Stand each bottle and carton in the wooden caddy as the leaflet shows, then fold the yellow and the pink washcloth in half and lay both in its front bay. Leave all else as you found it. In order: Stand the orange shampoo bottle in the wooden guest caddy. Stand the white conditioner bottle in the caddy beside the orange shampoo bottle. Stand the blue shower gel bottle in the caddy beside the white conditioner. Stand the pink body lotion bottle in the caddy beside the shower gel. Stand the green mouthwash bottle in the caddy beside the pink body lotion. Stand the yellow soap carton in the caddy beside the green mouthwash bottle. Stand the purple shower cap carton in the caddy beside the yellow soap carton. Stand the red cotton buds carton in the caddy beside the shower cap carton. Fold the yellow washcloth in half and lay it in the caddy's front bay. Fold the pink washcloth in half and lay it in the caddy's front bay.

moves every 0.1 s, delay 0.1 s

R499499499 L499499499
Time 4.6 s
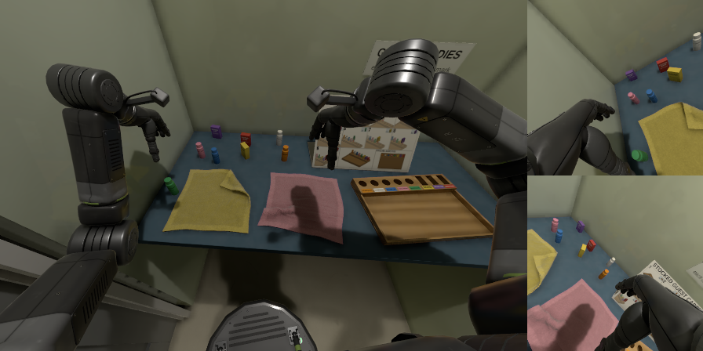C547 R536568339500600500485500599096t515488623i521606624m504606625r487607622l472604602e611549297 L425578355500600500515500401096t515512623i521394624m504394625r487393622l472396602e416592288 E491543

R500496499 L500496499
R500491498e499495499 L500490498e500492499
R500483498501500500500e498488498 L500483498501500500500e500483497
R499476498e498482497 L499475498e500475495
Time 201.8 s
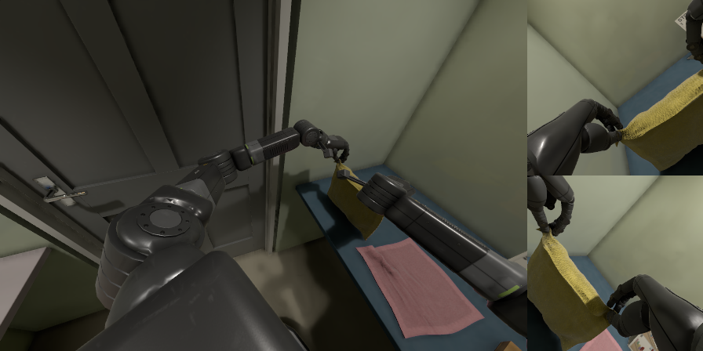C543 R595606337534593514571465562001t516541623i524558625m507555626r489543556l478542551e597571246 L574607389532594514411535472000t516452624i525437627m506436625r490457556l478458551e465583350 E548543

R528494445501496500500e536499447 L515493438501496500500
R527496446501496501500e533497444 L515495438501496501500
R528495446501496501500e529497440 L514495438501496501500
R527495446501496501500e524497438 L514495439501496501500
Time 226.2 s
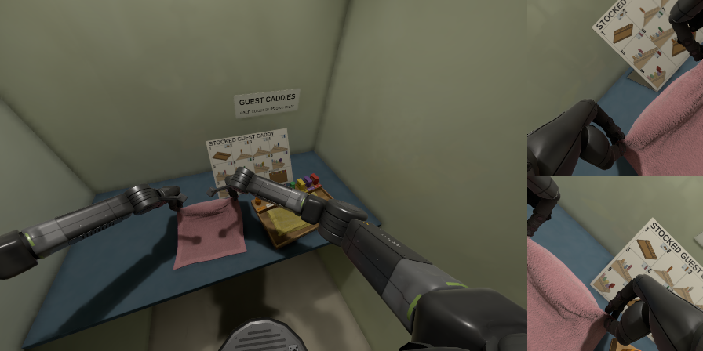C542 R467637375497599512457488589003t516528624i524546624m507544624r490542557l478541551e550593311 L413637361497599512506512401000t516472623i522456623m506458623r490458556l478458551e373572267 E494543

R504437487512500504500r500501499 L506438487512500503500e486481481
R504438487512500504500 L505437487512500503500e487483480
R512440490511500503500 L513440489511500503500e493486490
R522446495510499503500 L524446493510499503500e500491503
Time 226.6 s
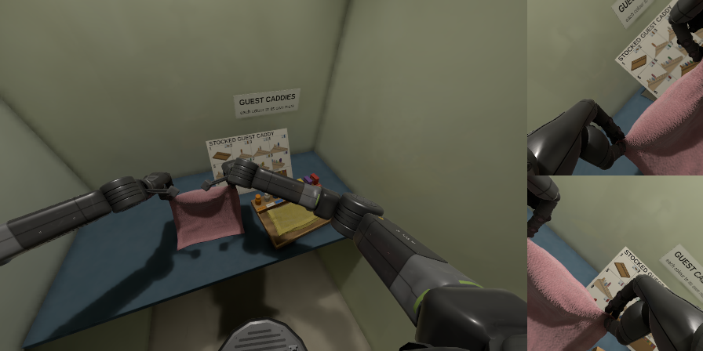C542 R468613371492596527458472586002t516528624i524546624m507545624r490542556l478542551e558589314 L415613357493596527506528404000t516471623i522456624m506458623r490457556l478458551e368565261 E494543

R539462503507498502500 L541461500507498502500e510497523
R552477512504497501500 L554477507504497502500
R560491518501496500500e553490493 L563490511501497501500
R562495520500496500500e553489489 L564495513500496501500
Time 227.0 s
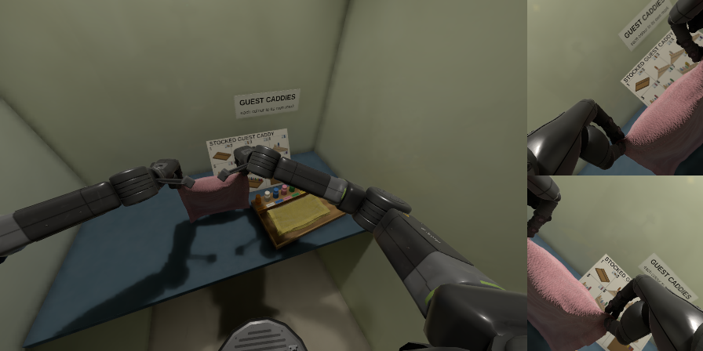C542 R482603374490594534456466583002t516528624i524546624m507545624r490542556l478542551e569586314 L430603359490594533507534406000t516471623i522456624m506458623r490457556l478458551e372565268 E494543

R562496519500496500500e551489486 L563495512500496500500
R560495517500496500500e546489484 L562496511500496500500
R559495517500496500500e543488483 L562496511500496500500
R560494518500496500500e539486483 L563495511500496500500
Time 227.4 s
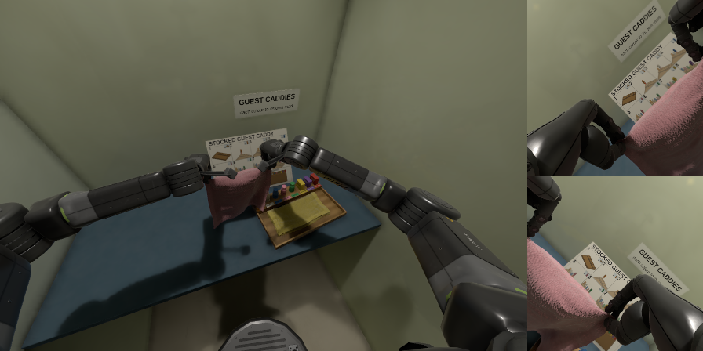C542 R505602381488594533452466581002t516528624i524546624m507545624r490542556l478542551e588582308 L453602363488594532512534407000t516471623i522456624m506458623r490457556l478458551e387568287 E494543

R561495519500496501500e537485482 L564495512501496500500
R561495519500497501500 L563495512501497500500
R560495518500497500500 L563496512501497500500
R559495518500496500500 L562495512500497500500e564497522
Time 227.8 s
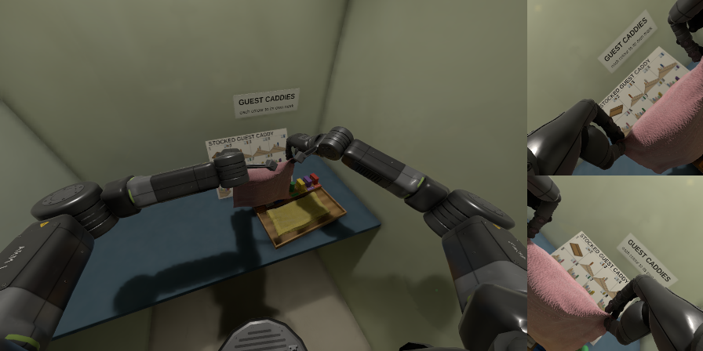C543 R530600389486594532448466578002t517528624i524546624m507545624r490542556l478542551e604575300 L479600369486594532517534408000t516471623i522456624m506458623r490457556l478458551e415570304 E494543

R559495518500496500500 L561495511500496500500e567493518
R558495518500496500500 L560495511500496500500e566492512
R551495515 L554497510501497500500e561488508
R542495512500497500500 L544496508501498499500e549486504
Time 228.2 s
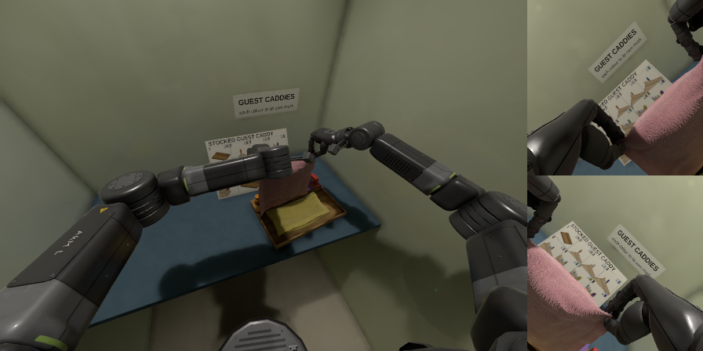C543 R552599396484594531444466576002t517528624i524546624m507545624r490542556l478542551e610571295 L502599373485594531522534408000t516471623i522456624m506458623r490457556l478458551e439567309 E494543

R525497507 L527496505e532488502
R511497503 L511498501500499499500
R500498499501500499500
hold
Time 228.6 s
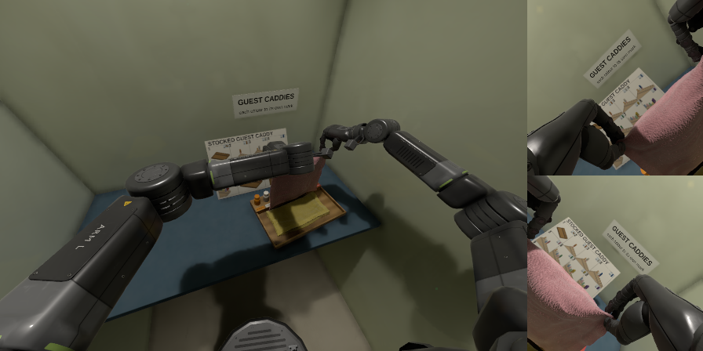C543 R559598399484594531443466574002t517528624i524546624m507545624r490542556l478542551e610570295 L509599375485594531523534409000t516471623i522456624m506458623r490457556l478458551e446564310 E494543

hold
hold
hold
R499499499
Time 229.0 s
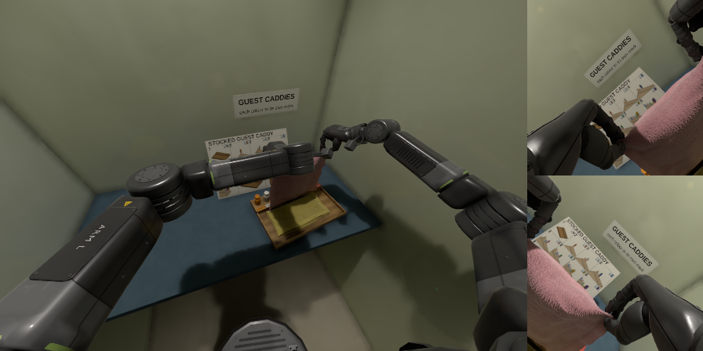C542 R559598398484594531443465574002t517528624i524546624m507545624r490542556l478542551e611571295 L510599375485594531523534409000t516471623i522456624m506458623r490457556l478458551e447564310 E494543

L498499499
hold
hold
hold
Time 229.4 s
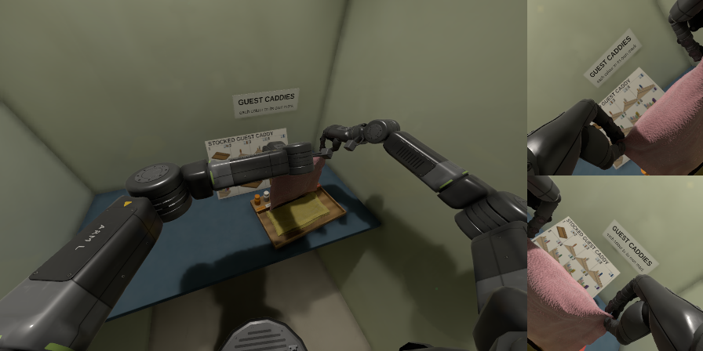C543 R559598398484594531443465574002t517528624i524546624m507545624r490542556l478542551e610571295 L509599375485594531523534409000t516471623i522456624m506458623r490457556l478458551e447564310 E494543

hold
hold
R503505491498500499500 L502505490499500499500
R506512483497499498500 L506512482498500499500
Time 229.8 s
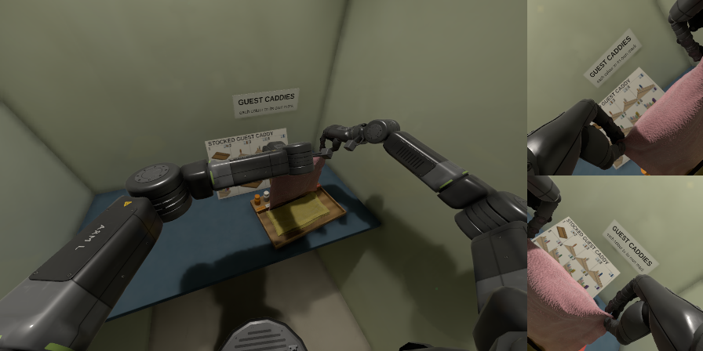C543 R559598398484594531443465574002t517528624i524546624m507545624r490542556l478542551e610571295 L509599375485594531523534409000t516471623i522456624m506458623r490457556l478458551e447564310 E494543

R509519476496499498500 L509519475496500498500
R510521474496499498500 L511521473496500498500
R511525473495500498500 L511524473495500498500
R510527474495500497500 L511526474495499498500e507516495
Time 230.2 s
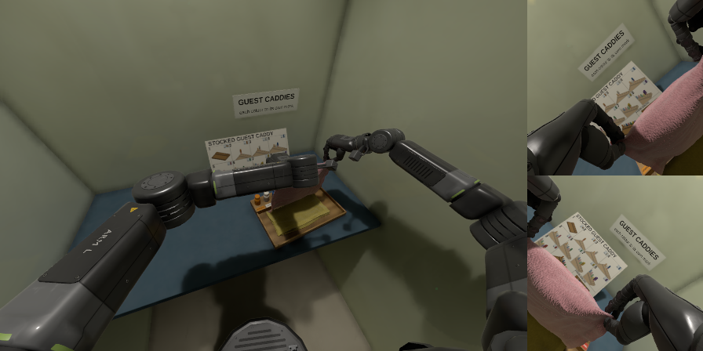C542 R563606390487596526441471576002t517528624i524546624m507545624r490542556l478542551e615571290 L513606366487595527524529407000t515471623i522456624m506458623r490457556l478458551e448568309 E494543

R510529475494500497500 L510529475494500497500e507514496
R510530475494500497500 L510531475494500497500
R511531475493500497500 L510531475493500497500
R510531475494500496500 L511531474493500497500
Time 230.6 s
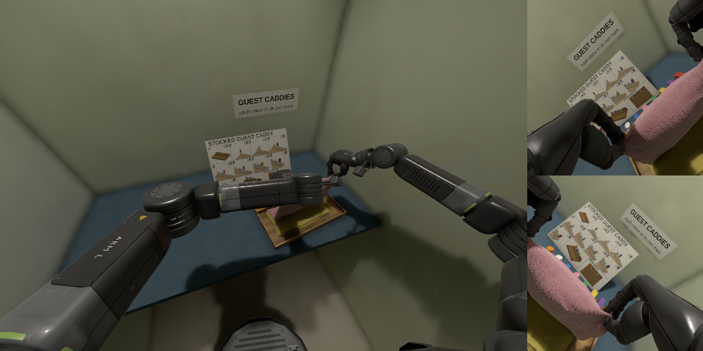C542 R567618380490598519441479578002t517528624i524546624m507544624r490542556l478542551e619572284 L517618356490598519525521406000t515471623i522456624m506458623r490457556l478458551e450574307 E494543

R511530475494500496500 L511530475494500497500
R510531475494500497500 L511531475494500497500
R510528477494500497500 L510528477495500497500
R508523481495500498500 L508523481495500497500
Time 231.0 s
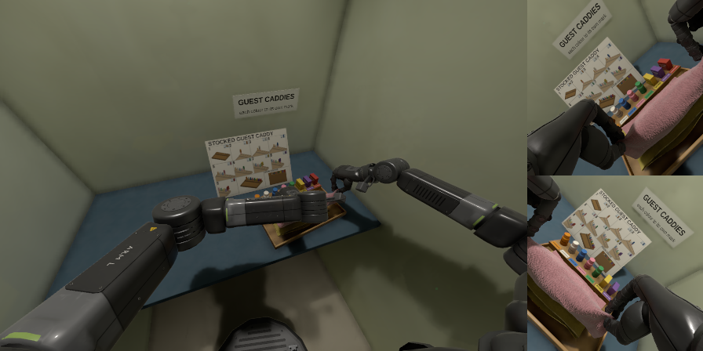C542 R571630371494599511440488579002t517528624i524546624m507544624r490542556l478542551e622573279 L522630347494599511526512404000t515471623i522456623m506458623r490457556l478458551e452582304 E494543

R504513488497500498500 L504513488
hold
R499499498 L499500498
R499498499
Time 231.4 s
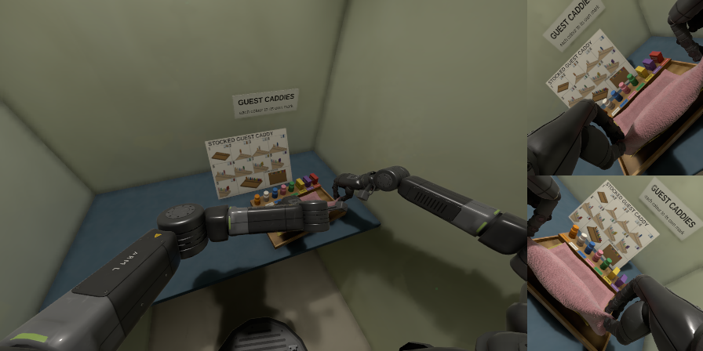C542 R573635367497600508440492579002t517528624i524546624m507544624r490542556l478542551e623574277 L524635343496600508526509404000t515471623i522456623m506458623r490457556l478458551e453587302 E494543

hold
hold
hold
R498498499 L498498500
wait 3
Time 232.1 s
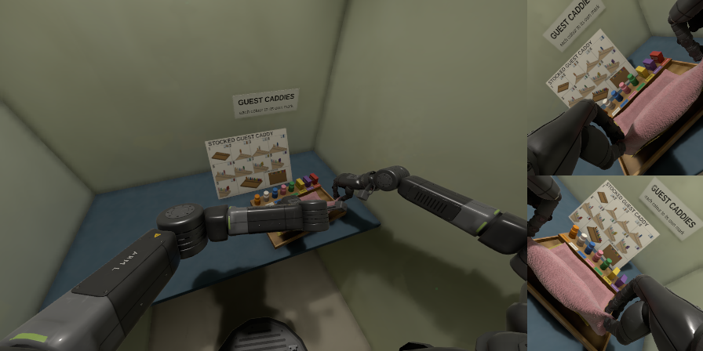C542 R573635367497600508440492579002t517528624i524546624m507544624r490542556l478542551e623574277 L524635343496600508526509404000t515471623i522456623m506458623r490457556l478458551e453587302 E494543

R495503507504500502500 L495503506504500502500
R491508515508499504500 L491508513508500504500
R487513521511499506500 L487513520511500505500e499508496
R487514523512500506500 L486515522512499505500e501511494
R487515522513500506500 L486516521513499506500e502515492
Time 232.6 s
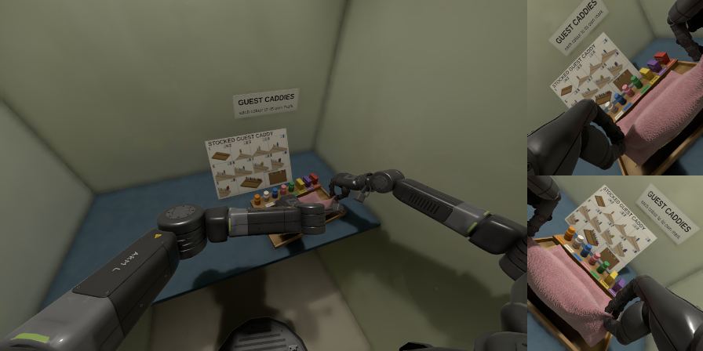C542 R570638373492598515440483578002t517528624i524546624m507544624r490542556l478542551e621577278 L521638348492598516525517405000t515471623i522456623m506458623r490457556l478458551e453588302 E494543

R488515520513500506500 L488515519513500506500e503517490
R490515518512500506500 L490515516512500505500e504519489
R491515516511500505500 L490515515511500505500e505518488
R492515514510500505500 L491515513510500505500e507518487
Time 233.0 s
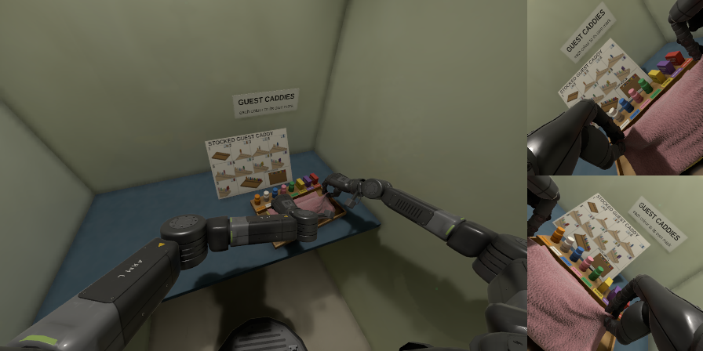C542 R566644381484594531442466574002t517528624i524547624m507545624r490542556l478542551e616586280 L516644357485594531524534409000t516471623i522456624m506458623r490457556l478458551e453594299 E494543

R493514513510500505500 L492515512510500505500e508517486
R493514511510500504500 L493515511510500504500e509517486
R494515510510500504500 L493515510510500504500e510515486
R494514509509500504500 L494514509509500504500e510512488
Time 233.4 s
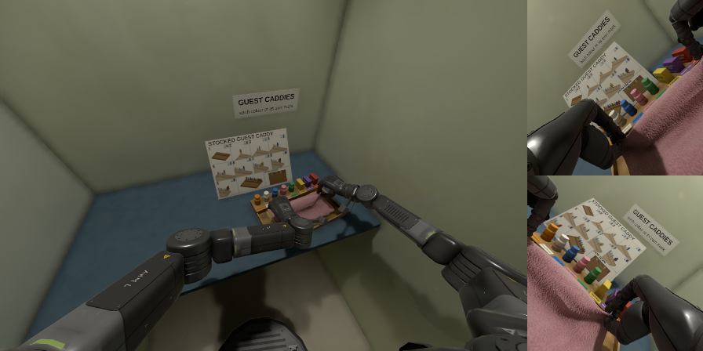C542 R563650388478587543445452568002t517528624i524547625m507545624r490542556l478542551e605601279 L513651363478587544521548415000t516471623i522456624m506457623r490457556l478458551e457602292 E494543

R495512508508500504500 L494512507508500504500e511509490
R496507505 L496507504e508506493
R498502501503500500500
hold
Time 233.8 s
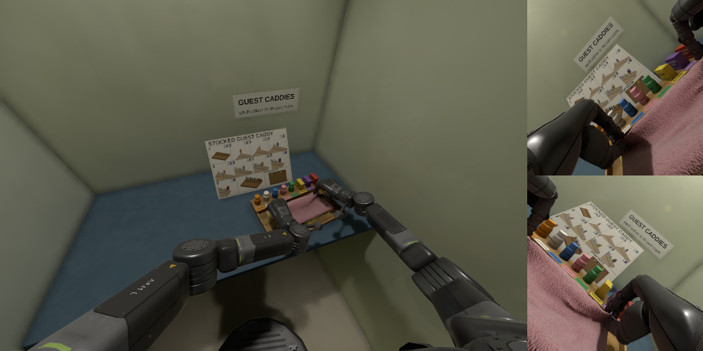C542 R561655391474582551447444564002t517529624i524547625m507545624r490542556l478542551e598608279 L511655366474582551519556419000t516471623i522455624m506457623r490457556l478458551e459605290 E494543

L499499499
hold
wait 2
Rt500517495i497493497m498496496r500500501 Lt501484496i499505498m499502498
Rt499505499i501508502m500510501r500500503l501499503 Lt500496499i503489502m501488501r500501502l501502502
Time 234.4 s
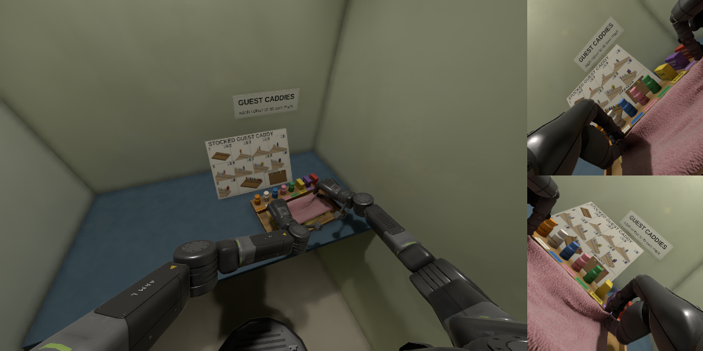C542 R561655391474582551447444563002t517529624i524547625m507545624r490542556l478542551e598609279 L511655366474582551519556419000t516471623i522455624m506457623r490457556l478458551e459605290 E494543

Rt499491501i501525502m502528502r500498508l501498507 Lt499510501i503472503m501471503r500502507l500501504
Rt498485501i501529501m500531502r500499506l500498505 Lt499517501i502471502m501468502r500502509l500502505
Rt499484501i499520500m499522500r500499503 Li500476498m499477500r500501506
Rt500492500i498511498m499510499r500500502l500500502 Li499488498m499489499l500500502
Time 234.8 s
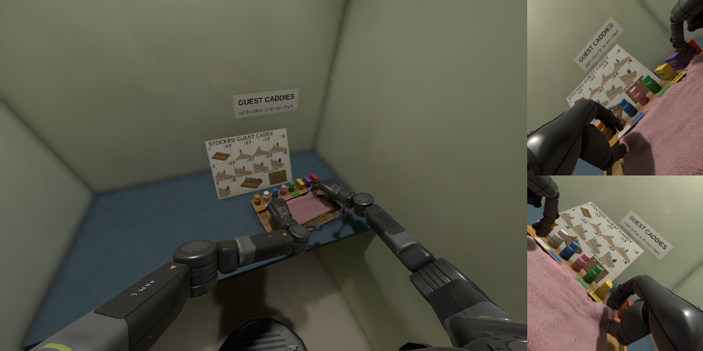C542 R561655391474582551447444563039t515519624i525572627m507574626r490541563l478539557e598609279 L511655366474582551519556419038t515481624i525429627m508427626r490460564l478460556e459605290 E494543

R499499499t500497500 Lm499496500r500500502l501500502
Ri500503499r500500502 Lr500500501
Rr500500502l501500501 Ll500500502
Rr500499501 Ll500500502
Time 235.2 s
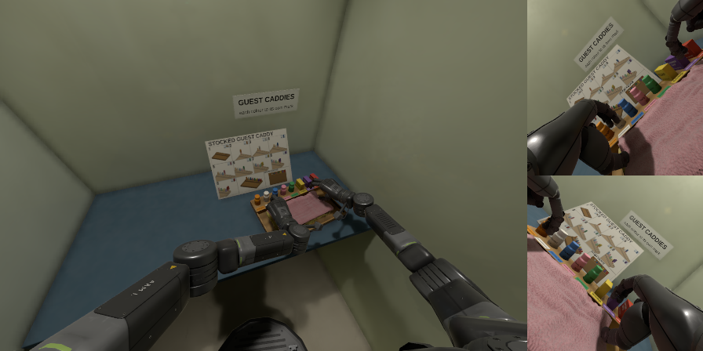C542 R561655391474582551447444563050t515514624i524579625m507579625r490541565l478539559e598609279 L511655366474582551519556419050t515486624i524421625m506421625r490460566l479461558e459605290 E494543

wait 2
R499497499 L499497499
R499495499 L499495499
R499490499499500499500 L499492499499500499500
R499487498496500498500 L500489498497500498500
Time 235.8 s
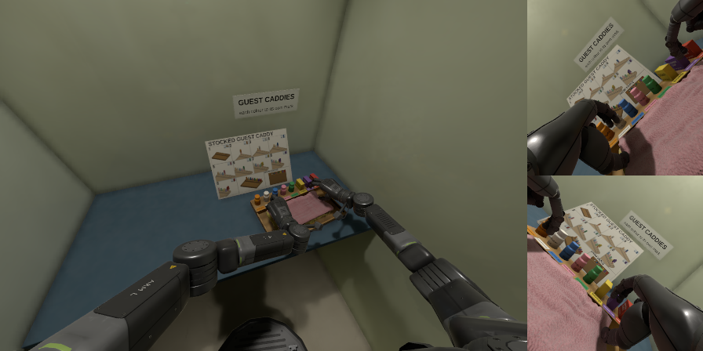C542 R561655391474582551447444563051t515514624i524579625m507580625r490540566l479539559e598608279 L511654366474582551519556419051t515486624i524421625m506421625r490460566l479461560e459604290 E494543

R500483498493500497500 L500485497493500496500
R501482497490500495500 L501482496490500495500
R502478495488500494500e527454516 L500479494488500494500
R504474492486500493500e526448517 L501475491486500493500e488489511
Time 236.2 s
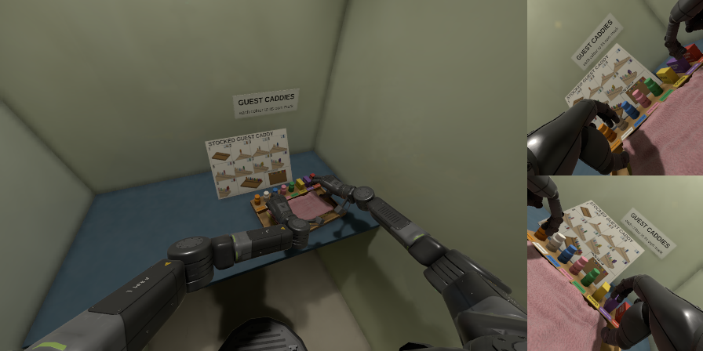C542 R562649390478588543444453568051t515514624i524579625m507580625r490540566l479539559e607596283 L512649365479588543522547415051t515486624i524421625m506421625r490460566l479461560e454603292 E494543

R508469489484500492500 L501470487484500492500e486482516
R511466486482500491500 L502465483483500491500e486475520
R513463485481501491500 L502462481482500491500e486470521
R513462485481501491500 L502462480481500491500e488467520
